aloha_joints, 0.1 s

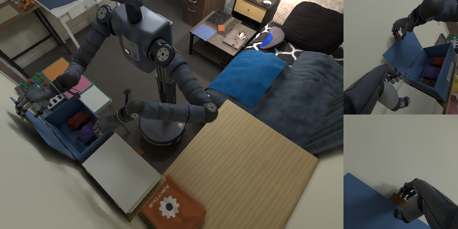R joints 57 8 -48 101 -24 -70 53, 681 -9 632, 85 0 -53, 53 0 85, 36, tips 15 21 125, 22 72 125, 5 73 126, -12 73 121, -28 75 109. L joints 54 74 -39 124 81 -54 12, 500 234 540, 25 -18 -95, -77 56 -31, 50, tips 15 -14 124, 21 -79 126, 4 -79 125, -12 -80 121, -27 -82 109. Torso joints 940. Base. Camera 518 678 1310, -31 -31 -90, -67 75 -3
[0.950, 1.294, -0.686, 2.170, 1.415, -0.948, 0.213, 0.52, 0.015, -0.014, 0.124, 0.021, -0.079, 0.126, 0.004, -0.079, 0.125, -0.012, -0.080, 0.121, -0.027, -0.082, 0.109, 0.992, 0.145, -0.844, 1.758, -0.426, -1.220, 0.926, 0.38, 0.015, 0.021, 0.125, 0.022, 0.072, 0.125, 0.005, 0.073, 0.126, -0.012, 0.073, 0.121, -0.028, 0.075, 0.109, 0.940, 0.000, 0.000, 0.000]

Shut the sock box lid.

[0.951, 1.292, -0.686, 2.169, 1.415, -0.949, 0.213, 0.52, 0.015, -0.014, 0.124, 0.021, -0.079, 0.125, 0.004, -0.079, 0.125, -0.012, -0.080, 0.121, -0.027, -0.082, 0.109, 0.980, 0.146, -0.846, 1.790, -0.430, -1.245, 0.917, 0.37, 0.015, 0.022, 0.125, 0.021, 0.071, 0.125, 0.004, 0.071, 0.125, -0.012, 0.073, 0.121, -0.028, 0.075, 0.109, 0.940, 0.000, 0.000, 0.000]
